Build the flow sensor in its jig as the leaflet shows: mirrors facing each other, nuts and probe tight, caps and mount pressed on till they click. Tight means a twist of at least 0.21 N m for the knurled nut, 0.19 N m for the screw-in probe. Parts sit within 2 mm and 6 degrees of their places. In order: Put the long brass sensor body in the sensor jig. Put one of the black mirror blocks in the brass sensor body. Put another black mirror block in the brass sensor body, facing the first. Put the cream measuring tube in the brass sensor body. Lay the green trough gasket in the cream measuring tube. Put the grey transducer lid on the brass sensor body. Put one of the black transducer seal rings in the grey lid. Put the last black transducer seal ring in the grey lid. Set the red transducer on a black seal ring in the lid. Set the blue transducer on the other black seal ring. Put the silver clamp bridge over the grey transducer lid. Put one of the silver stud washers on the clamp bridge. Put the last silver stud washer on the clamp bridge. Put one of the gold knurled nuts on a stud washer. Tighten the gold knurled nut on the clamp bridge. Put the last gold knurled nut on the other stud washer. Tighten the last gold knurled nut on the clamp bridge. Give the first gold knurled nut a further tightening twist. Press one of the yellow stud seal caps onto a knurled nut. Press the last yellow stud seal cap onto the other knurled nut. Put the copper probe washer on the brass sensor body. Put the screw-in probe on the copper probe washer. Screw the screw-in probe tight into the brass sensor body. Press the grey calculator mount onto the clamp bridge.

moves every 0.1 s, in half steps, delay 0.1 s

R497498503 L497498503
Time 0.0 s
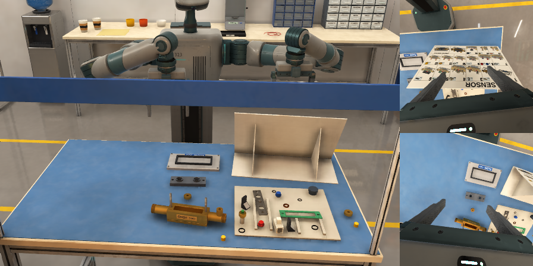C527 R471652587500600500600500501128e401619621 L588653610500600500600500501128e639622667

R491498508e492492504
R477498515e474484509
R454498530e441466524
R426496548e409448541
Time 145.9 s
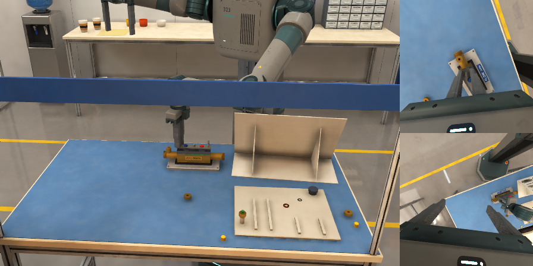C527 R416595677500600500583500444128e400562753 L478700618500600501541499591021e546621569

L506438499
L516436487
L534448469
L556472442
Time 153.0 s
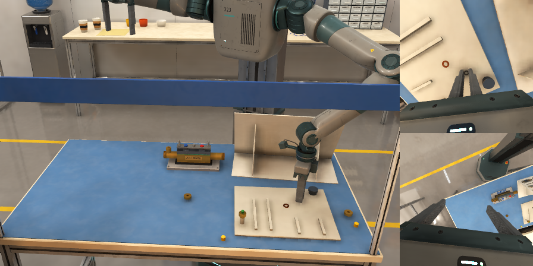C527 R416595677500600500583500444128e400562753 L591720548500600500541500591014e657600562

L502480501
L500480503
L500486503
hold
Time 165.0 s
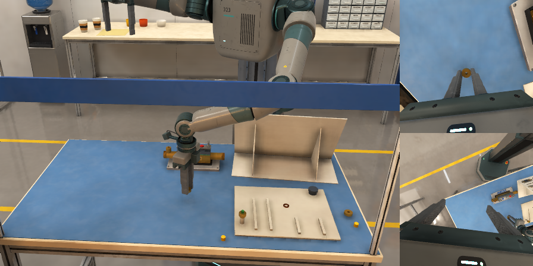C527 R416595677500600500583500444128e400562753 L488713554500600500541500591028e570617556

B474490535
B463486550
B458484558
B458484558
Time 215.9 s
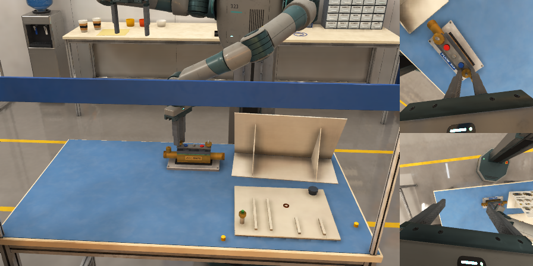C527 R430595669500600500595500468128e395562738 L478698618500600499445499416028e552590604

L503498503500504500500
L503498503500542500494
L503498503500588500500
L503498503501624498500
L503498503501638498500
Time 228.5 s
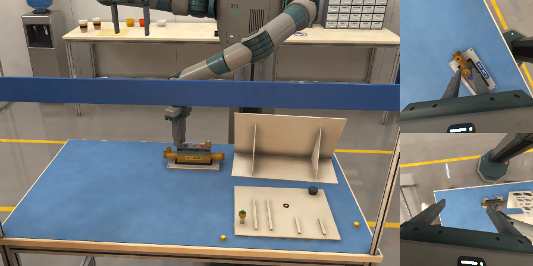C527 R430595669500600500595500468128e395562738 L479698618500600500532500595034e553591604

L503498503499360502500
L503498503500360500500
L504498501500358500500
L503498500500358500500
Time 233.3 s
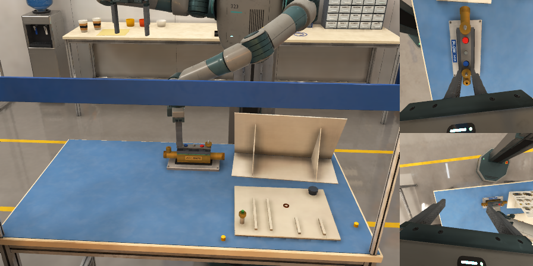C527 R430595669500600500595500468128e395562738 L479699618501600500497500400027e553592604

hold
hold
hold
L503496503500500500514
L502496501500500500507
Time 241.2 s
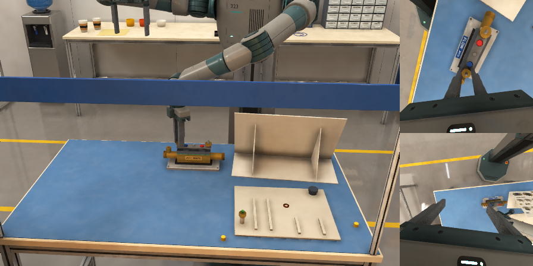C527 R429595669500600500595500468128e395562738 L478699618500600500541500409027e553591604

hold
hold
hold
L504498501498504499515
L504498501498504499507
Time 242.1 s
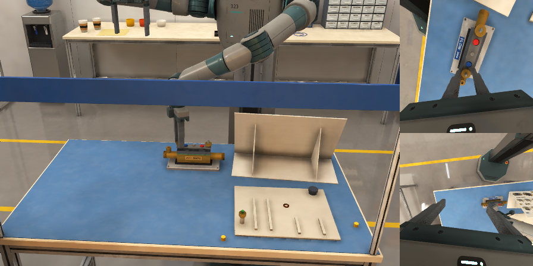C527 R430595669500600500595500468128e395562738 L479699618501600500536499407034e552591604

L502468501
L503452503499498502500
L506444502499490502500
L510450501502470501500
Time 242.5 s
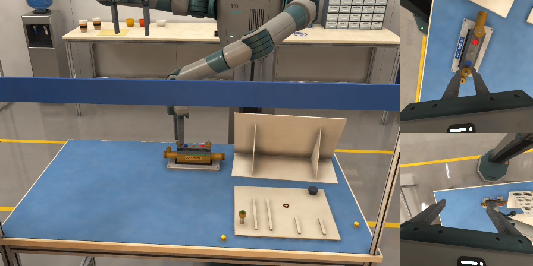C527 R429595669500600500595500468128e395562738 L479693618500600499537499407034e553586602

L516464500502446501500
L521478500500418500500e509476492
L524484499500398500500
L527488499500388500500
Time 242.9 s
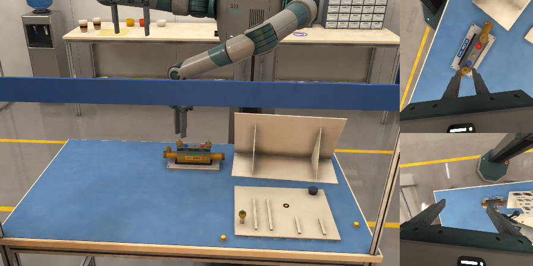C527 R430595669500600500595500468128e395562738 L481688618500600499566499425034e555581600

L530494499500384500500
L530494499500382500500
L530496499500382500500
L530498499502382501500
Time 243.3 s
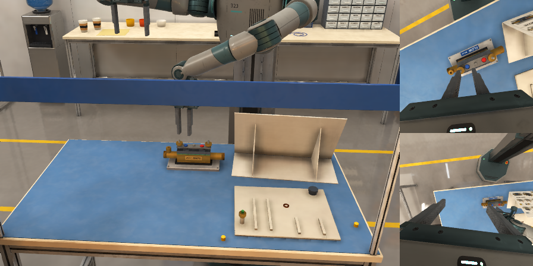C527 R430595669500600500595500468128e395562738 L485687618500600499599499484034e559580598

L528500500500382500500e516496490
L530502502500380500500e512494492
L528502500500380500500
L528500500499382502500
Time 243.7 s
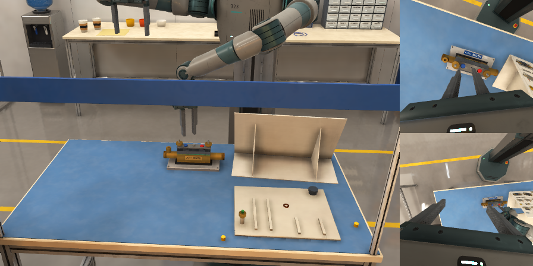C527 R430595669500600500595500468128e395562738 L490687617501600500586500552034e562579596

L530502499499382502500
L530502499500382500500
L530502499500382500500
L528502500500382500500
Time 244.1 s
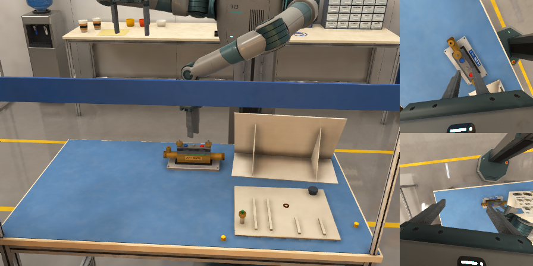C527 R430595669500600500595500468128e395562738 L494688617500600499532500595034e565579594

L528504500499382502500
L530504499499380502500e518500491
L530504499500380500500
L530502499500382500500
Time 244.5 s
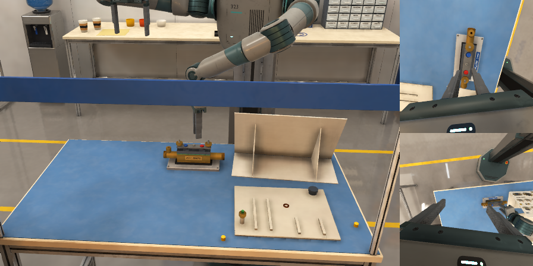C527 R430595669500600500595500468128e395562738 L499689617500600499463501593034e569579592

L528502500500382500500
L530502499499382502500
L528504500499382502500e523512491
L528504500500384500500e519510493
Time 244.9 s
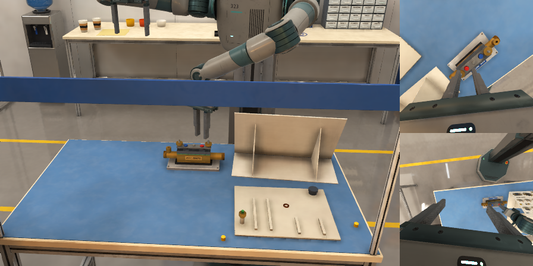C527 R430595669500600500595500468128e395562738 L503689616500600499412500547034e573580590

L527504499500388500500e519508493
L526502501500402500500
L521502500500418500500
L516500500500440500500
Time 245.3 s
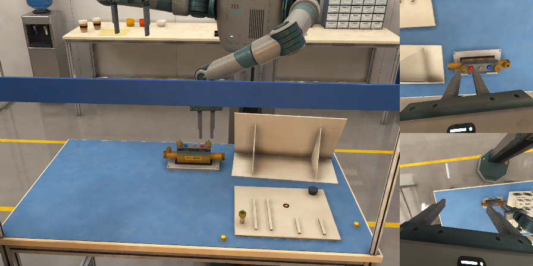C527 R430595669500600500595500468128e395562738 L507690616500600500401500486034e577581589

L513500500500458500500
L509498502500474500500
L506498502500484500500
L504498501
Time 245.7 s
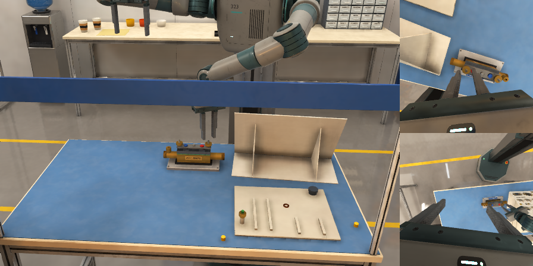C527 R430595669500600500595500468128e395562738 L509690616500600500408500462034e578582589

hold
hold
hold
hold
L502508501
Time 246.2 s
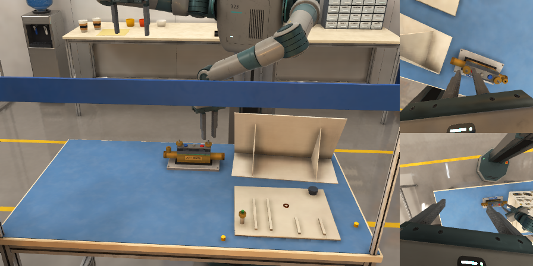C527 R430595669500600500595500468128e395562738 L509690616501600500409500460034e579582589

L500518503
L502532504
L502540504500500503500
L503536503
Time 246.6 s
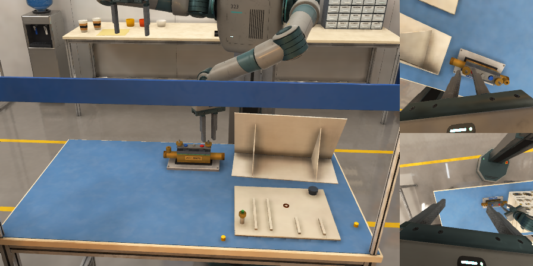C527 R429595669500600500595500468128e395562738 L509695616500600500408500460034e578586589

L503526500
L503514500500500500500
hold
hold
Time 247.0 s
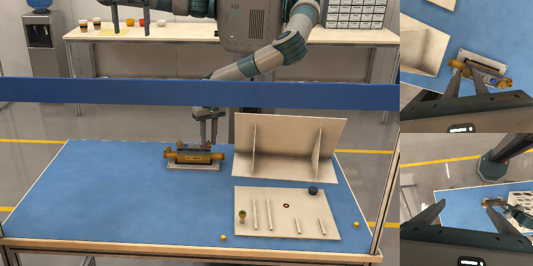C527 R430595669500600500595500468128e395562738 L509699616500600500408500460034e578589590

hold
L503498503500500500483
hold
hold
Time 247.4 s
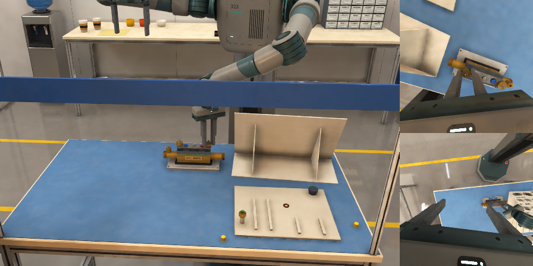C527 R430595669500600500595500468128e395562738 L509699616500600500408500460027e578589590

hold
L503498503499508502500
L502498501499546502500e490488502
L502498501500590500500
L503498503500622500500
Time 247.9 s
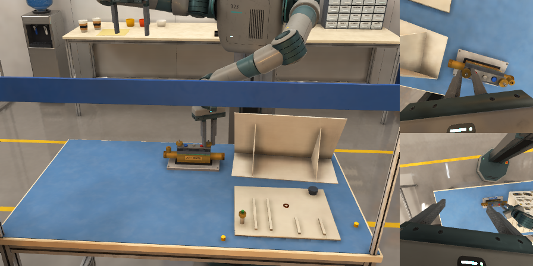C527 R430595669500600500595500468128e395562738 L509699616500600500402500481027e577587590

L503498503499634502500e487480503
L503498503499636502500
L503498503500638500500
L503498503500638500500e486484504
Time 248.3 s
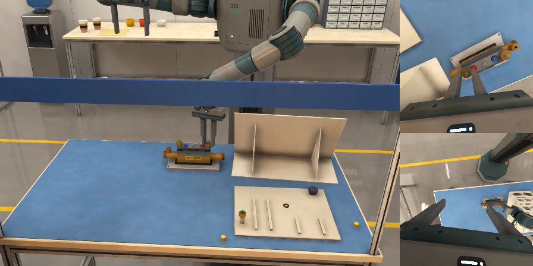C527 R429595669500600500595500468128e395562738 L509699616500600500418500557027e575584590

L503498503500640500500
L503498503500640500500e486480504
L504498501500640500500
L504498501500638500500
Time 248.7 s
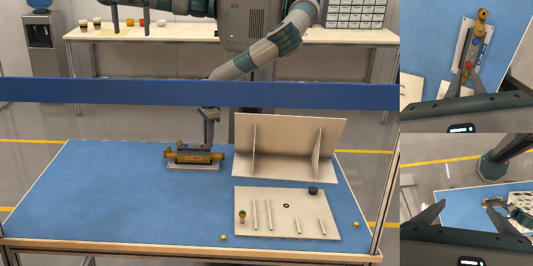C527 R430595669500600500595500468128e395562738 L509699616500600500486500599027e573581591

L504498501500638500500e485486506
L503498500500638500500
L502498501500640500500
L502496501499640502500
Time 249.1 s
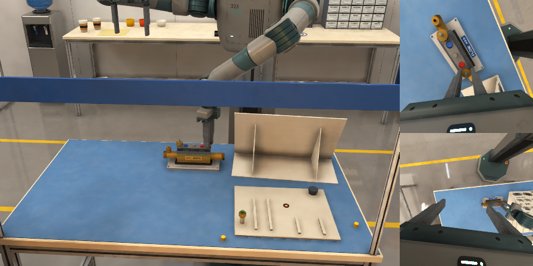C527 R430595669500600500595500468128e395562738 L509699616500600500562500578027e571578591

L502496501499640502500e492490504
L502496501499640502500
L503498503500642500500
L504498501498642499500e488490505
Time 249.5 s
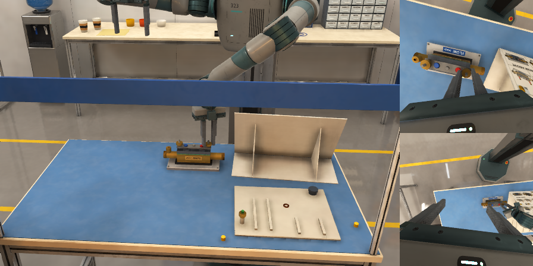C527 R430595669500600500595500468128e395561739 L509699616500600500600500508028e570577592

L503498500498640499500
L503498503500640500500
L503498503500640500500e508514496
L503498503500640500500
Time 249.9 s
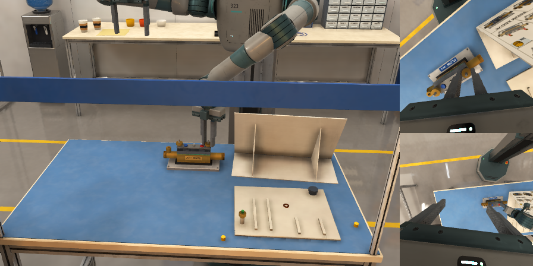C527 R429595669500600500595500468128e395562738 L509699616500600500575500433029e569576592

L502498501499634502500
L502498501500596500500
hold
L504498501500520500500
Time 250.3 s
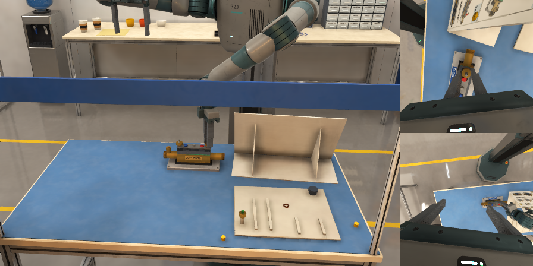C527 R430595669500600500595500468128e395562738 L509699616500600500523500403028e570577592

hold
hold
hold
hold
L504498501500520500500
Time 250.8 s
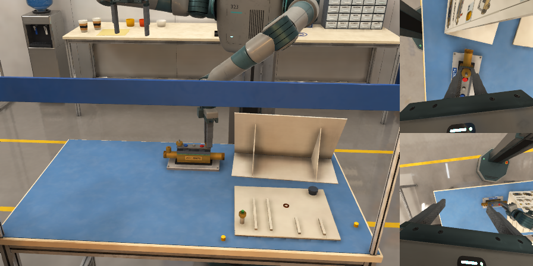C527 R429595669500600500595500468128e395562738 L509699616500600500521500402027e570577592

L504498501500536500500
L502498501500534500500
L502498501
hold
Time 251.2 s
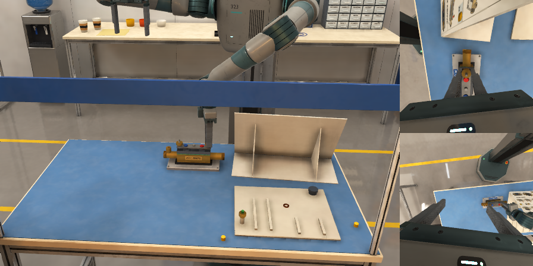C527 R430595669500600500595500468128e395562738 L509699616500600500506500400027e570577592

hold
hold
L502498501499504502515
L502498501499504502507
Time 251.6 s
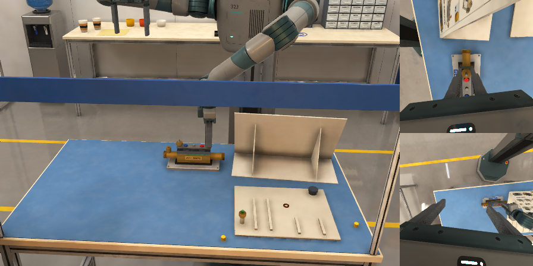C527 R430595669500600500595500468128e395562738 L509699616500600500505500400042e570576592

hold
hold
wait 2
L504492501
L504478501
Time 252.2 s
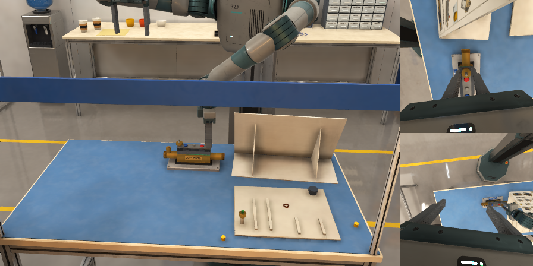C527 R430595669500600500595500468128e395562738 L509699616499600500503500400034e570576592

L504462501
L503446503
L503444503
L502454501
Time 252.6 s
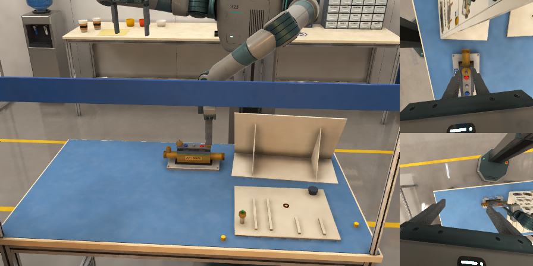C527 R430595669500600500595500468128e395562738 L509692616499600500503500400034e571570591

L503470503
hold
hold
hold
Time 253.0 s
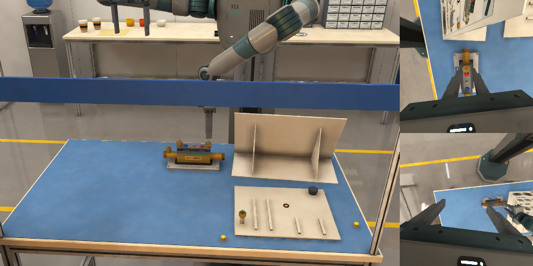C527 R430595669500600500595500468128e395562738 L509688616499600500503500400034e572568591

hold
B503499497
B511497489
B522494477
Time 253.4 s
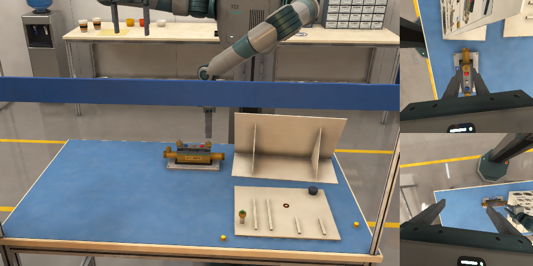C527 R428595670500600500594500466128e394562739 L507687616499600499502499400034e569568589

B532491466
L494502495501500498500 B540488458
B545487453
B545487452
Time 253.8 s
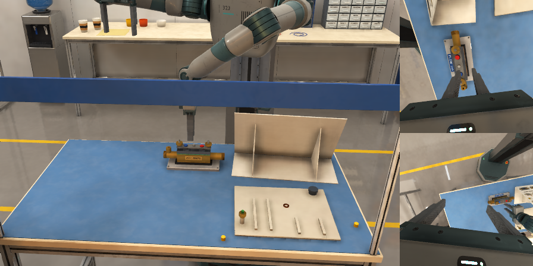C527 R411595672500600500589500455128e387562745 L483688609500600500490500401034e542568576

L506496505 B542487455
B536489461
B527492470
B517495482
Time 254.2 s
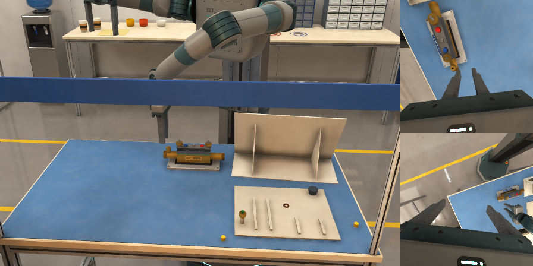C527 R396596677500600500583500445128e381562753 L459688606500600500478500402034e515568566

hold
hold
hold
hold
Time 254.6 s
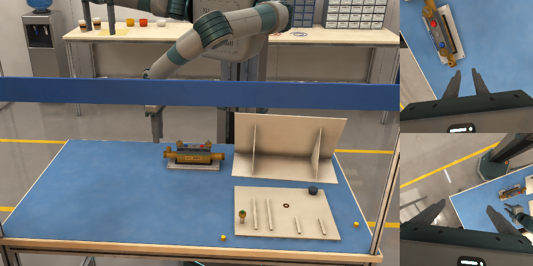C527 R396595678500600500583500444128e380562754 L458687606500600500477500403034e512568565

hold
hold
hold
hold
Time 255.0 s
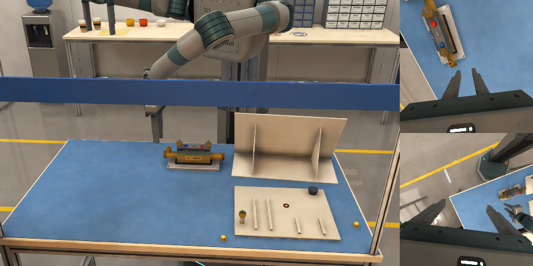C527 R395595678500600500583500444128e380562754 L457688606500600500477500403034e512568565

hold
hold
hold
hold
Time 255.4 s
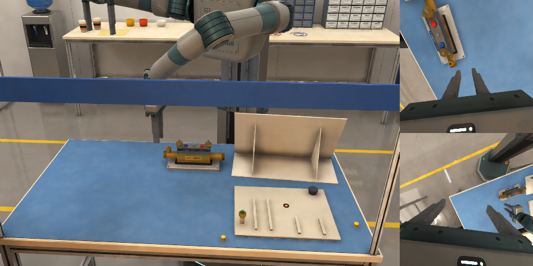C527 R395595678500600500583500444128e380562754 L458687606500600500477500403034e512568565

L509502489500496500490
L517506473500492500500
L535512446500482500500
L547518422500474500500
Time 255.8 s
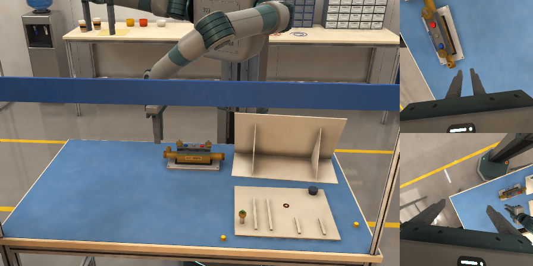C527 R395595678500600500583500444128e380562754 L460689602500600500481500402024e515569563

L558524403500468500500e584536443
L563528391500466500500e596544442
L566528386500464500500e597538446
L565528385499464502500e597540453
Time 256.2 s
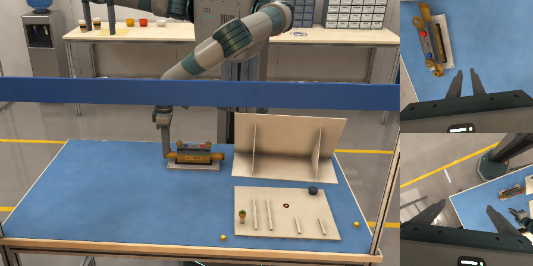C527 R395595678500600500583500444128e380562754 L470693584500600500501500400024e530574553

L565528385499462502500e604544457
L566530386500462500500
L566528386500464500500
L568530385500464500500
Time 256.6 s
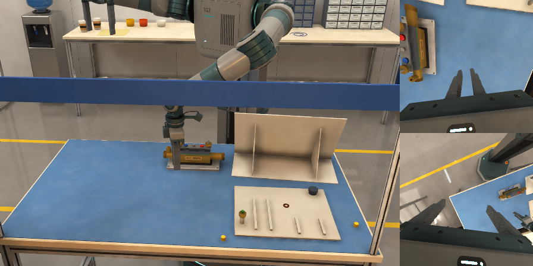C527 R395595678500600500583500444128e380562754 L481698565500600501523501403024e547580546

L565528385500464500500
L566530386498462499500
L565528385497462500500
L566528386497462500500
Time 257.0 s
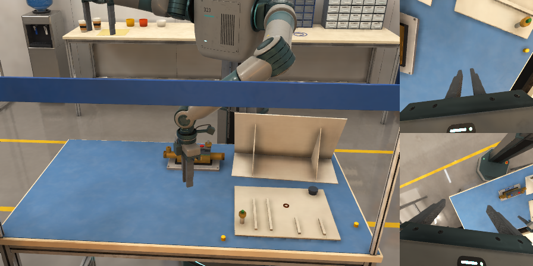C527 R395595678500600500583500444128e380562754 L491704545500600501544500410024e559584544

L566528386499464502500e544524495
L565528385500464500500
L565528385500464500500
L565528385499462502500
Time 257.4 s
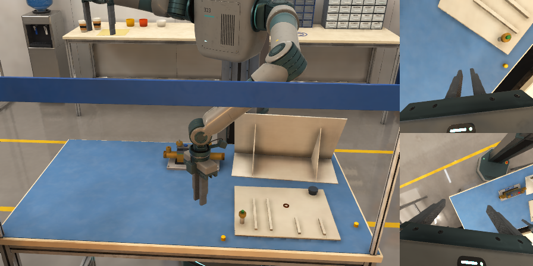C527 R395595678500600500583500444128e380562754 L502709525500600501562501422024e567589543

L564528389497464500500
L564528395497466500500
L554522407497470500500
L546518424498476499500
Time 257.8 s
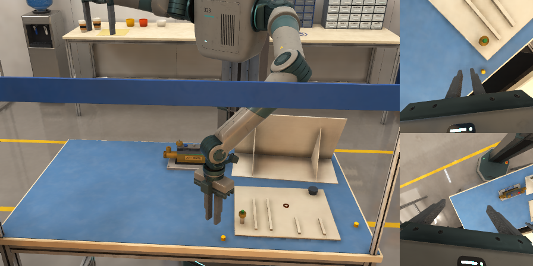C527 R395595678500600500583500444128e380562754 L513714507500600500577500436024e571595544

L532512446500482500500
L524508462499488502500
L516504477497492500500
L510502488
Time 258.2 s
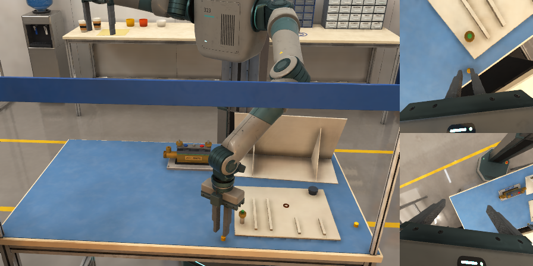C527 R395595678500600500583500444128e380562754 L517716499500600501582501443024e570599545

L505500494
hold
hold
hold
